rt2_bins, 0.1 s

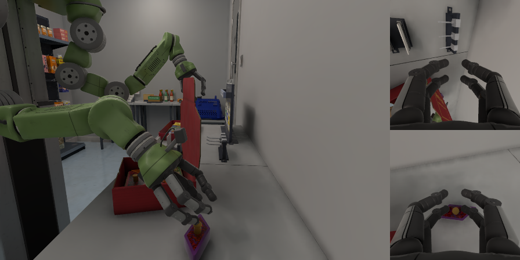R 596 -221 848, 75 -7 -66, -10 -100 0, 24, tips 18 -20 147, 18 20 147, -18 20 147, -18 -20 147. L 490 313 1028, 52 -12 -85, 85 15 50, 24, tips 18 20 147, 18 -20 147, -18 -20 147, -18 20 147. Base. Camera 654 -579 1083, -19 96 -23, 98 20 1

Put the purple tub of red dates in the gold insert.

0 128 127 122 128 128 128 206 128 128 128 128 128 128 128 128 128 128 128 128 128 128 128 128 128 128 207 128 128 128 128 128 128 128 128 128 128 128 128 128 128 128
